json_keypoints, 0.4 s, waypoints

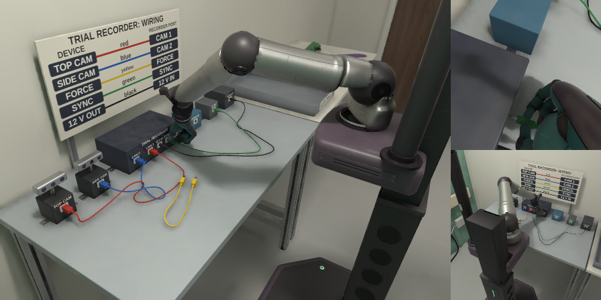R 674 75 832, 33 37 -87, -7 -91 -42, 0, tips 17 35 106, 18 56 109, 7 45 63, -10 43 56, -22 42 51. Base. Camera -41 916 1502, 42 -73 -54, -85 -52 3
{"arm": {"points": [634.1, 29.7, 935.7, 674.2, 83.8, 835.8, 672.8, 65.4, 827.4], "thumb": [16.9, 35.3, 106.2], "index": [18.5, 55.9, 108.7], "middle": [6.6, 45.2, 62.8], "ring": [-9.9, 43.2, 55.9], "little": [-22.0, 42.2, 50.8]}, "base": [0.0, 0.0, 0.000]}

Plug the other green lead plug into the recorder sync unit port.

{"arm": {"points": [626.2, 30.1, 935.3, 666.4, 84.1, 835.5, 665.0, 66.0, 827.1], "thumb": [20.5, 45.4, 101.3], "index": [21.0, 44.9, 101.7], "middle": [6.6, 44.6, 62.3], "ring": [-9.9, 43.2, 54.9], "little": [-21.5, 42.0, 51.1]}}
